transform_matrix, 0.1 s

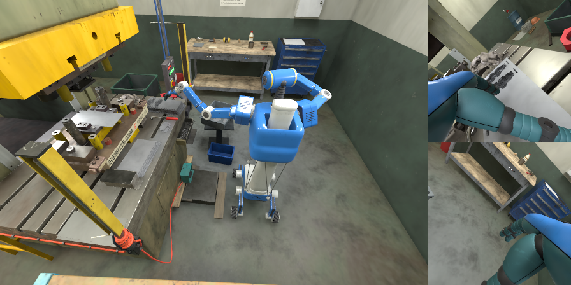R 562 -142 515, 0 0 -100, 100 0 0, 96, tips 15 -12 123, 21 106 124, 4 106 125. L 361 876 446, 1 18 -98, -10 -98 -18, 96, tips 74 29 99, 22 -106 124, 4 -106 125. Base. Camera -1070 326 1336, 71 7 -70, 11 -99 0
right matrix: 0.000 1.000 -0.002 0.562 1.000 0.000 -0.002 -0.142 -0.002 -0.002 -1.000 0.515; gripper: 0.096; thumb: 0.015 -0.012 0.123; index: 0.021 0.106 0.124; middle: 0.004 0.106 0.125
left matrix: 0.995 -0.101 0.012 0.361 -0.101 -0.979 0.177 0.876 -0.006 -0.177 -0.984 0.446; gripper: 0.096; thumb: 0.074 0.029 0.099; index: 0.022 -0.106 0.124; middle: 0.004 -0.106 0.125
base: 0.000 0.000 0.000

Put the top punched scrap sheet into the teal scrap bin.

right matrix: 0.001 1.000 -0.002 0.562 1.000 -0.001 -0.002 -0.143 -0.002 -0.002 -1.000 0.515
left matrix: 0.995 -0.100 0.013 0.365 -0.100 -0.984 0.149 0.917 -0.003 -0.149 -0.989 0.435; thumb: 0.082 0.028 0.093; index: 0.021 -0.105 0.124; middle: 0.004 -0.107 0.125
